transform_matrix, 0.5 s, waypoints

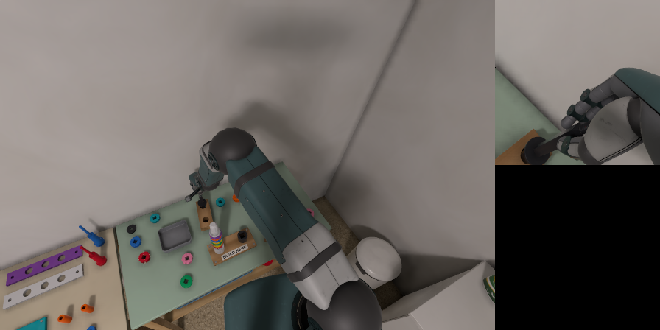R 603 305 167, -1 3 -100, 90 43 0, 8, tips 15 32 124, 24 54 125, 6 56 125. Base. Camera 15 164 1055, 62 -8 -78, -12 -99 0
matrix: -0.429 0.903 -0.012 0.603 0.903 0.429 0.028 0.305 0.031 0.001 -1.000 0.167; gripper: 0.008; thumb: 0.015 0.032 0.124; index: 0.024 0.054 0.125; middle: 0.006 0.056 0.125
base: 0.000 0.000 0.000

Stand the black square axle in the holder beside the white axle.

matrix: -0.705 0.689 0.170 0.603 0.670 0.725 -0.157 0.306 -0.232 0.003 -0.973 0.167; gripper: 0.000; thumb: 0.015 0.035 0.123; index: 0.024 0.054 0.124; middle: 0.006 0.054 0.124
